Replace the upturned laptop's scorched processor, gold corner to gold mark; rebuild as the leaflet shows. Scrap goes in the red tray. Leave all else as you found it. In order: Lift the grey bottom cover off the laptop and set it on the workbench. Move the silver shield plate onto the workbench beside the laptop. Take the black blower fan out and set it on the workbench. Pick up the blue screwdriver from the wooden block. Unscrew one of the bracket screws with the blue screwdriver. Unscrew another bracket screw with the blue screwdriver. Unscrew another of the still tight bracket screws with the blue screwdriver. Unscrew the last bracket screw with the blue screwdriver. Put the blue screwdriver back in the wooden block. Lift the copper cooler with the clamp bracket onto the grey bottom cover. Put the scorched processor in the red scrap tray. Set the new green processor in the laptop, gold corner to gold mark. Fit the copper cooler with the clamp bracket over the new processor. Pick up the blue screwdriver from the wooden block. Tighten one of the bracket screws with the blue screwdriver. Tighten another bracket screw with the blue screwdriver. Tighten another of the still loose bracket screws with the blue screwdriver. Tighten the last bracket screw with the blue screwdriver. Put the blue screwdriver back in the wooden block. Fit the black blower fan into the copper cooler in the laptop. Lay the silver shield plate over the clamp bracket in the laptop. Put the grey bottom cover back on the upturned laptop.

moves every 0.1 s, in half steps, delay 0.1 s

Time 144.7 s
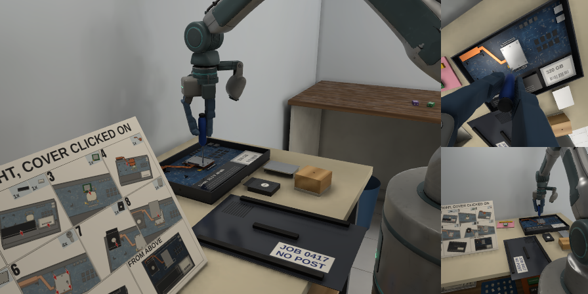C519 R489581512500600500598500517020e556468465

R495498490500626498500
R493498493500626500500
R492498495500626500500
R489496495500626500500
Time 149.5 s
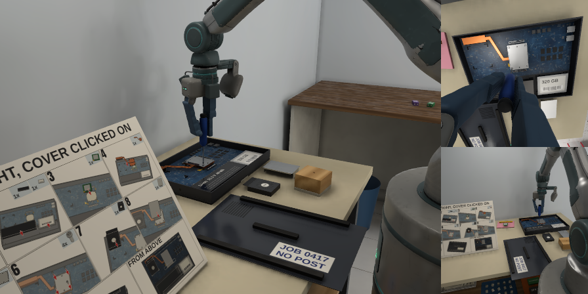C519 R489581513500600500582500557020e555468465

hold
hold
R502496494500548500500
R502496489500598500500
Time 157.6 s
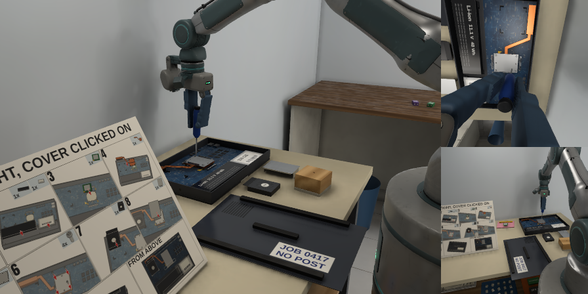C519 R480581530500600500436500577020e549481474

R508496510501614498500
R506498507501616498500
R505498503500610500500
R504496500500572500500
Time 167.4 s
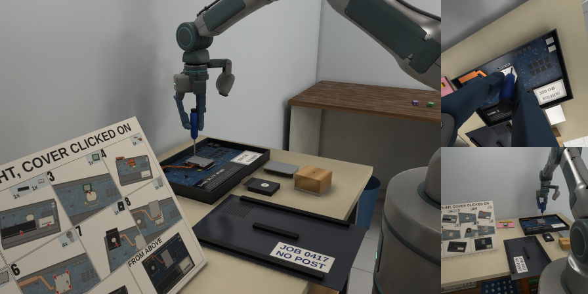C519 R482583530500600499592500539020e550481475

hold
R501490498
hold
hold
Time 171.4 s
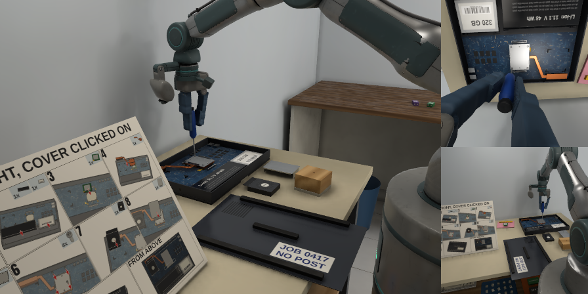C519 R476582530500600500431500428020e547486475

R508504487500372500500
R510504489500372500500
R512504491500372502500
R514504494498372502500
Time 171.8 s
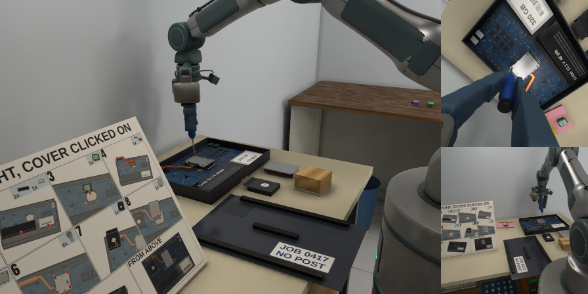C519 R478582528501600500512500401020e547483474

R515504497500372502500
R513504500500372500500
R514504501500372500500
R512504506500372500500
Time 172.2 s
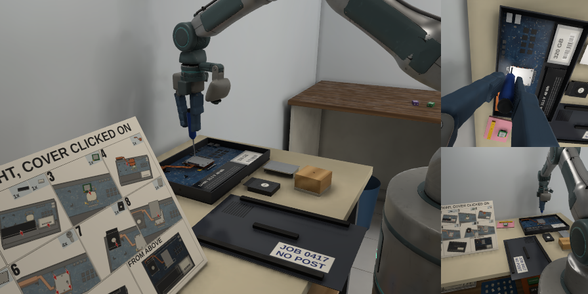C519 R480582528500600499584500446020e549481474

R513504507501372502500
R509504510500372502500
R506504510502380502500
R503498507502420500500
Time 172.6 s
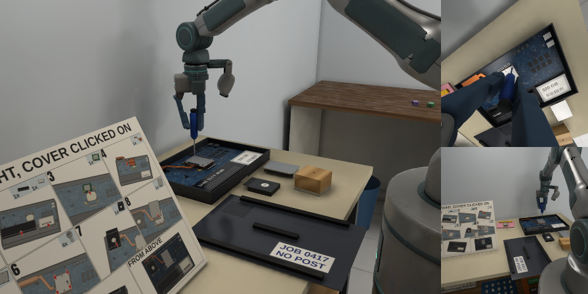C519 R482582530500600499595500530020e550481475

R502490501
hold
hold
hold
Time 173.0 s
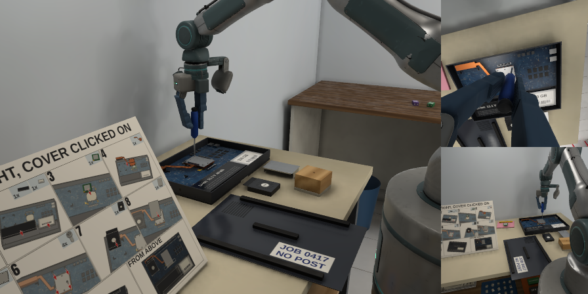C519 R482581531500600500585500552020e550480475

hold
R502490497
R506482494500506500500
R522476483498534499500
R543480470497564498500
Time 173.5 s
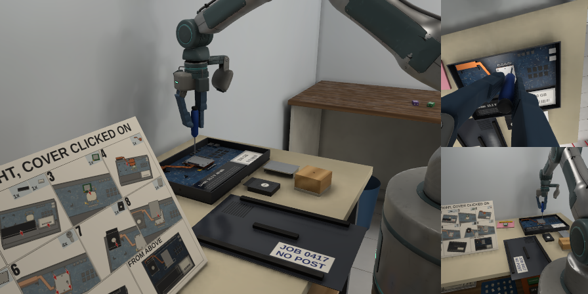C519 R483580530500600500586500551020e551479474

R568482458496580498500
R586488447496584499500
R594490442496584499500
R596492441496584498500
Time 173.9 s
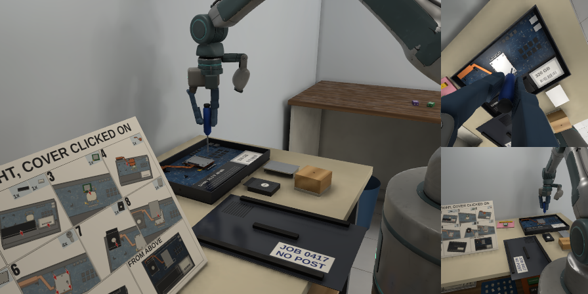C519 R494577523500600498600500504020e559468469

R594492443496584498500
R593492444496584499500
R594492444496584500500
R596492446496584500500
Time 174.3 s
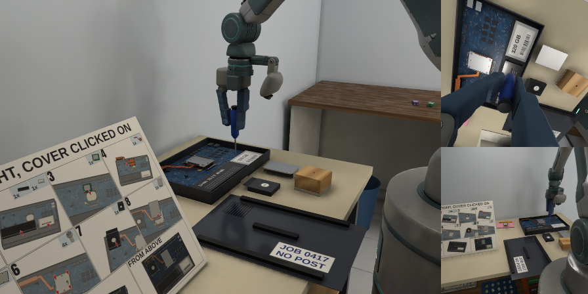C519 R513576512497600497585501447020e571456462

R595492446497584500500
R593492446497584500500
R594492447499584502500
R594494448499584502500
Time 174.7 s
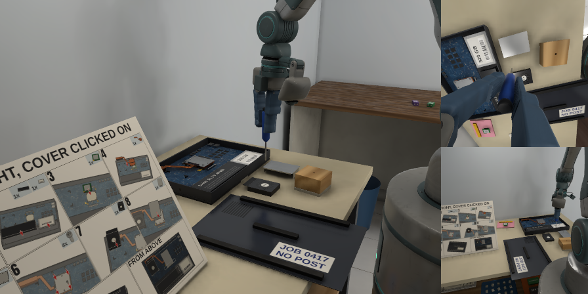C519 R532575501494600497541500409020e585446453

R593492450499584502500
R587494451498584500500
R571494461500584500500
R550496471500580500500
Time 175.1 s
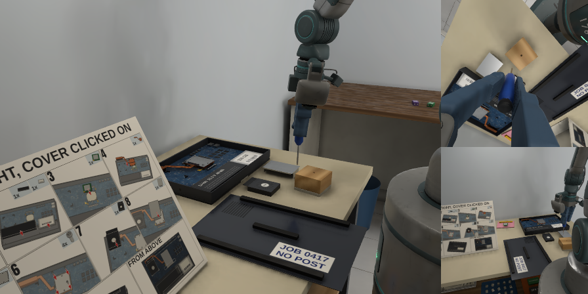C519 R550575491491600501484500401020e598440442

R527496485500552500500
R510496493500522500500
hold
R502498499
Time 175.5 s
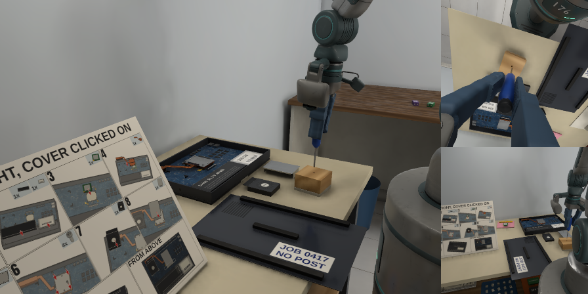C519 R557574488491600505448500414020e602438437

R502498499
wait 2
R501504497
R501510497
R501514497
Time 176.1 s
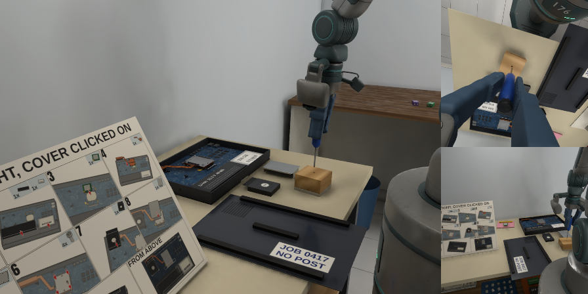C519 R557575488492600505448500414020e602438437

R502510499
hold
hold
hold
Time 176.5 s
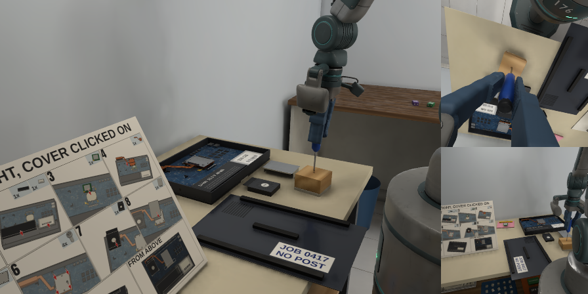C519 R557577487492600505448500414020e601439439

hold
R500498500
R500500500
R500502500
R501504497
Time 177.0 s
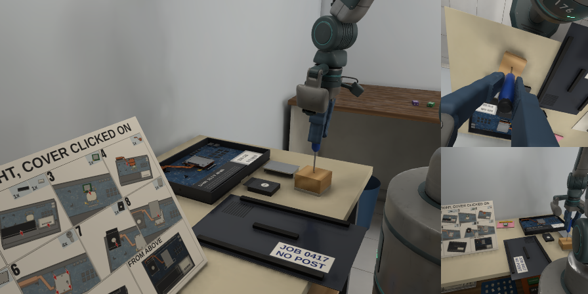C519 R557577488492600505448500414020e601439439

R501504497
hold
R502500499
hold
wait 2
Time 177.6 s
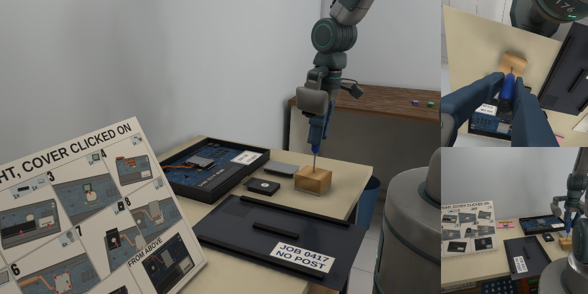C519 R557578488492600505448500414020e600439440

R501508497
R501520497
R501526497
R501526497
R501524497
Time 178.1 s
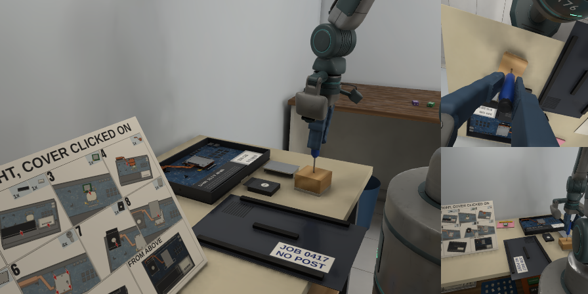C519 R557582488492600505448500414020e598440442

R501522497
R501514497
hold
hold
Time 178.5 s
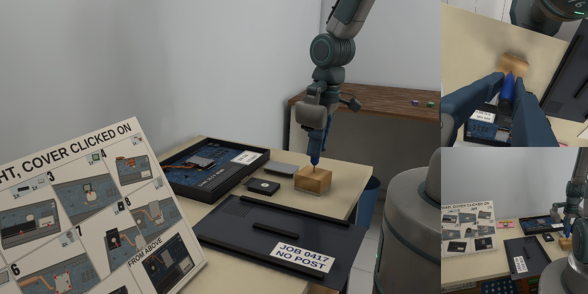C519 R557587488492600505448500414020e594442446

hold
R502498499500500500520
hold
hold
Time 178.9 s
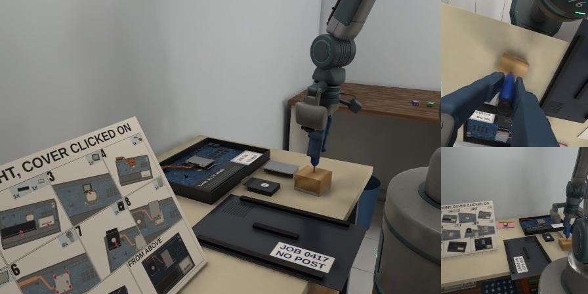C519 R557587488492600505448500414021e594442446

R499496498
hold
hold
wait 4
R500478496
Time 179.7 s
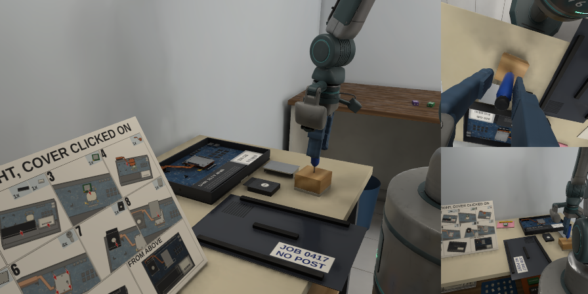C519 R557587488492600505448500414041e594442446

R498456492
R499432494
R501426495
R502432499
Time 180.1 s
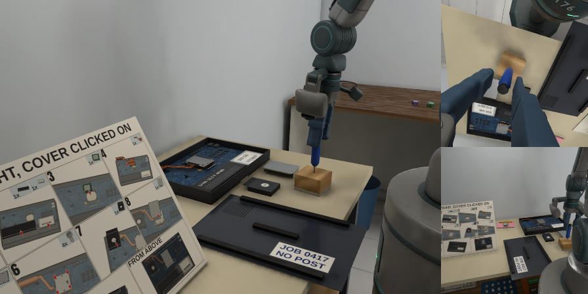C519 R556577487491600505448500414041e599439440

R503446501
R507454512497500495500
R515458521495500491500
R521464534493500488500
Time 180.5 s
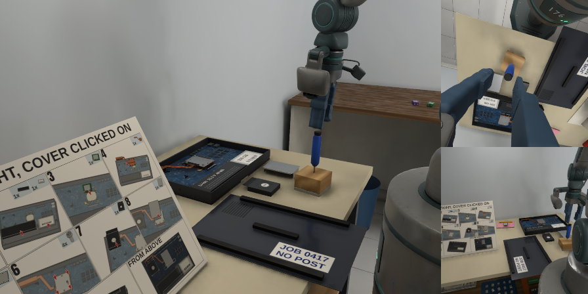C519 R557566488493600504448500414041e606437433

R523474535493500488500
R516484523495500491500
hold
hold
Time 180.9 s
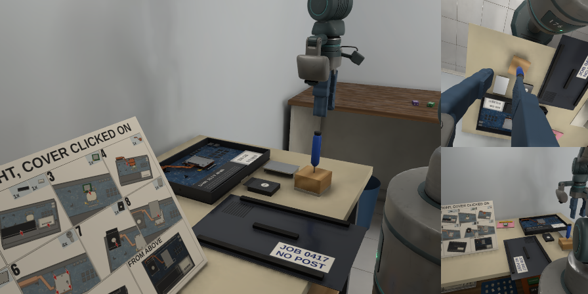C519 R561562494500600500448499414041e605438435

hold
hold
R491512482499500498500
R483528464498500497500
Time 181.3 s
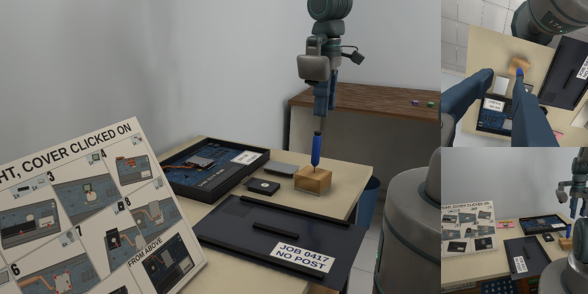C519 R561562494500600500448500414041e605438435

R480546459
R484554465499500498500
R492560479
R498562492
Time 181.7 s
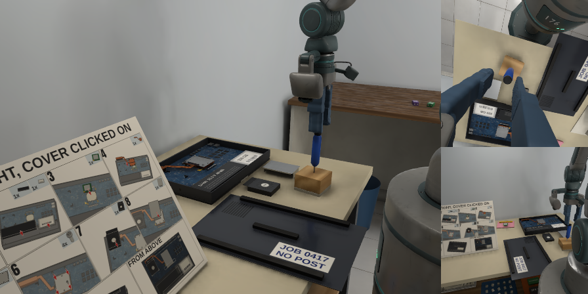C519 R557572487502600499448500414041e601439438

R502556499500500500500
R504548502
R504538502
R505530504
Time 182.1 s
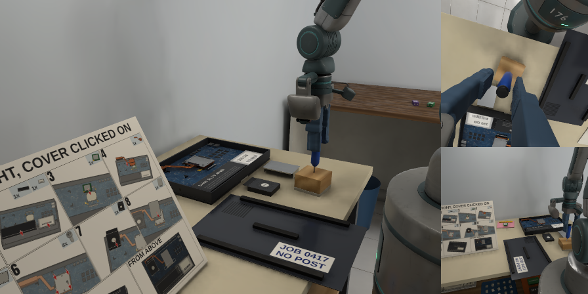C519 R557583487503600498448500414041e593442446

R503518501
R502506499
hold
R502498499500500500460
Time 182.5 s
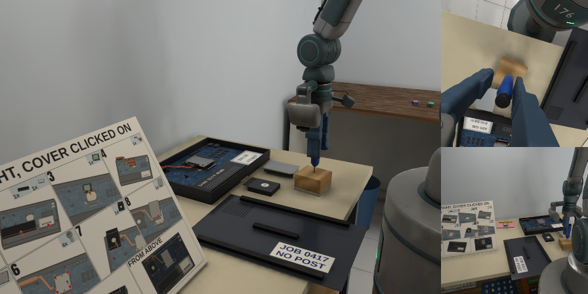C519 R557587487503600498448500414041e591443449

R502498499
hold
hold
hold
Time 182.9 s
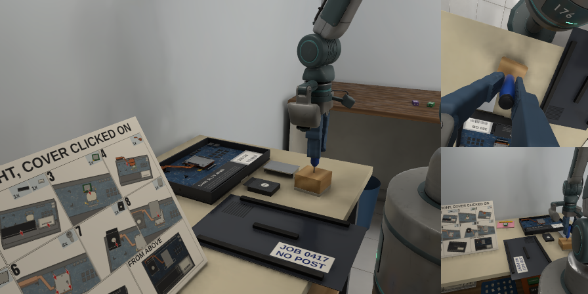C519 R557587487503600498448500414021e591443449

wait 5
R501480497
R501462497
R501448497
R502446499
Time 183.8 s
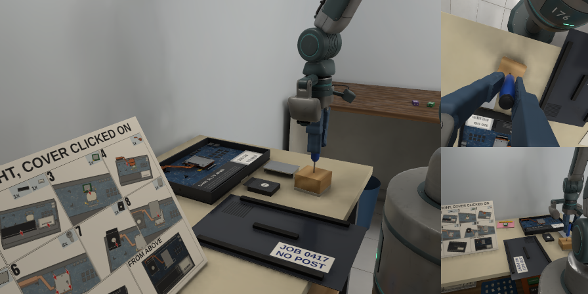C519 R557582487502600499448500414021e593442447

R500450500
R502458499
R501474497
hold
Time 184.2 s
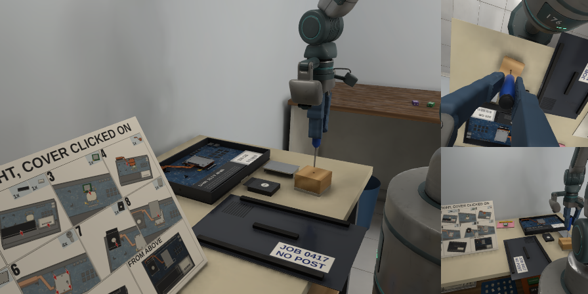C519 R557573487502600498448500414021e598440440

hold
hold
hold
R478500511502536503500
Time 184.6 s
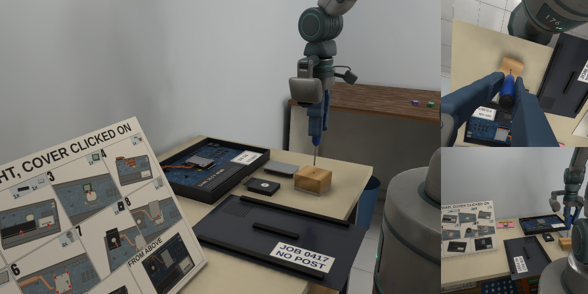C519 R557573487503600498448500414021e599439440

R453500524505572504500
R423502540505592504500
R406504547503592503500
R397504553502592501500
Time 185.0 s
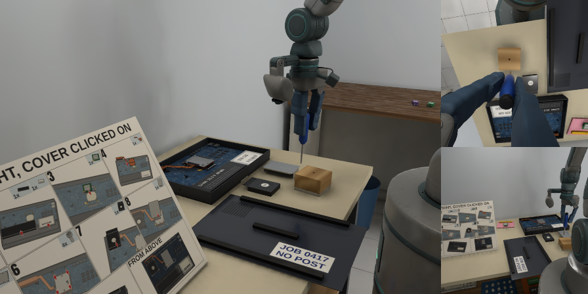C519 R546574493501600500415501448021e594441444

R398504556501594503500
R398502557501594503500
R400502558502594502500
R399502560502592502500
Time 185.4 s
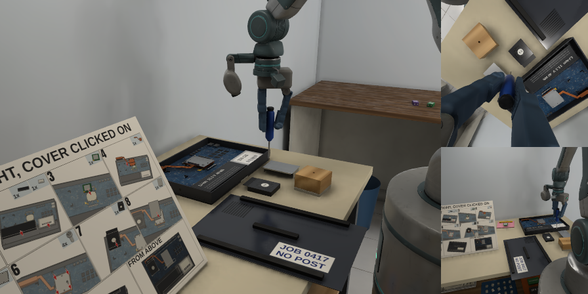C519 R525575504500600500400500510021e581448454

R401504559502592502500
R404504557501594502500
R406504558501594502500
R406502558501594502500
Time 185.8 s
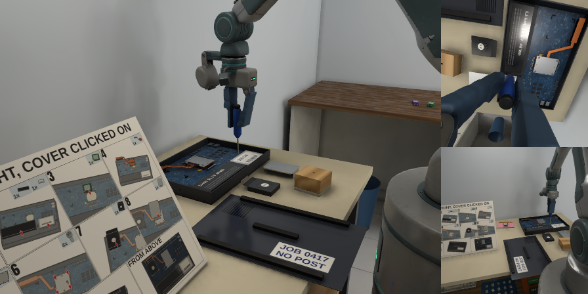C519 R506576516500600499427501568021e568458463

R406502558501592501500
R409502555502592501500
R416506552502594501500
R435512541502594501500
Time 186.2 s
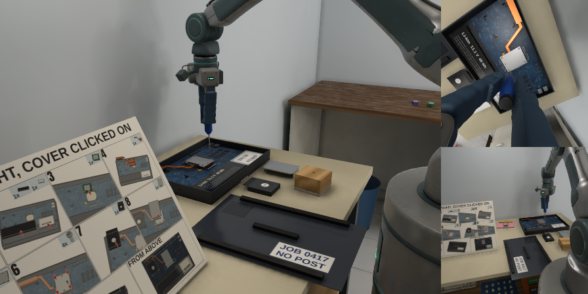C519 R487577528500600499482501598021e556473471

R459516526502588500500
R483510511502556502500
R495502503502524502500
hold
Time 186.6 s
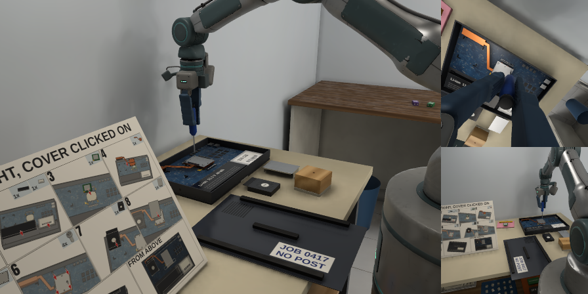C519 R479580533500600500531500595021e549483476

R501498497500500500500
hold
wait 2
R502502499500498500500
R502506499500496500500
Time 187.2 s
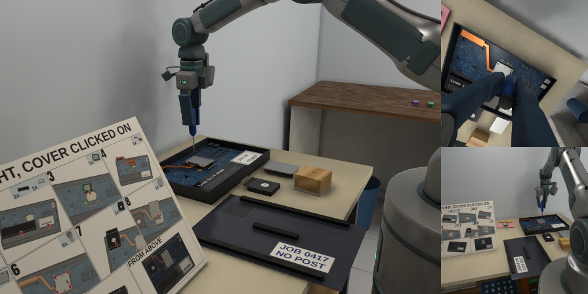C519 R479580533500600500532500595021e549483476

R502510499
R501508497500490500500
R499506496500452500500
R494502495500408500500
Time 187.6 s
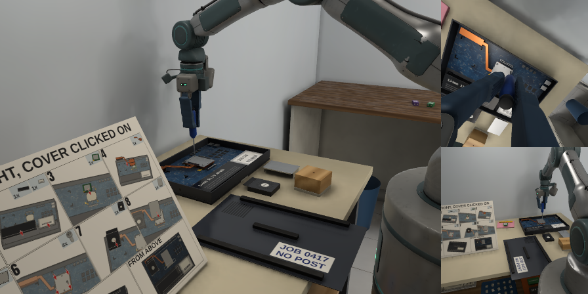C519 R479582533500600500529500596021e548484476

R493502493500382500500
R494502492500378500500
R496502491500376502500
R496502489499376502500
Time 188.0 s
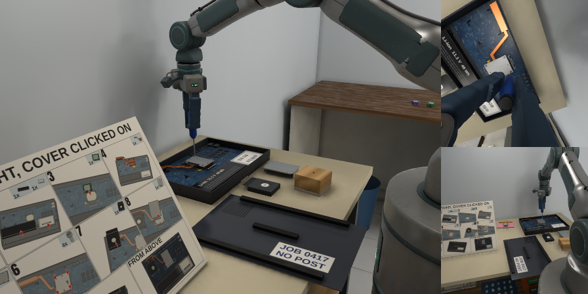C519 R477582533500600500459500591020e547485476

R498502489500376500500
R501502489501376502500
R505502488501376502500
R505502490501376502500
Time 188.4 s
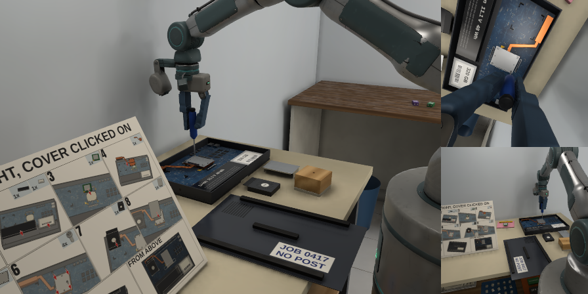C519 R477582530500600500404500529020e547485475

R507502491500376500500
R507502493500376500500
R511502493502376501500
R510502495502376501500
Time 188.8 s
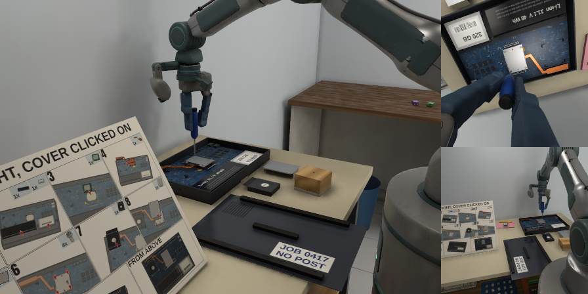C519 R478582529500600499416500446020e548483474

R511502497501376501500
R512502500501376502500
R511502502501376502500
R509502505500376502500
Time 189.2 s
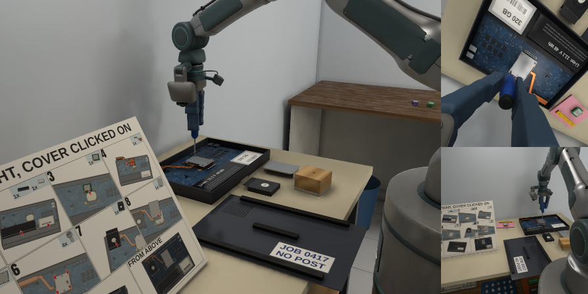C519 R480582528500600500485500401020e549481474

R508502507500376500500
R506502508502376501500
R505502507502376501500
R503502508500376503500
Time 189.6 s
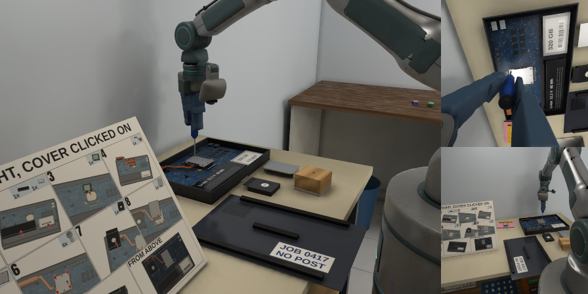C519 R482582530500600499565499424020e550481474

R500502510501376502500
R498502510501378502500
R495502507502378502500
R494502506502384502500
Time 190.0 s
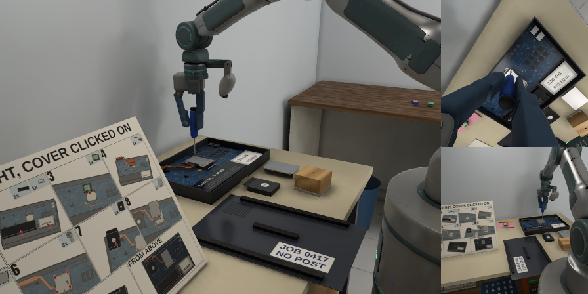C519 R482582532500600500600500500020e550482476

R495502503502422502500
hold
hold
hold
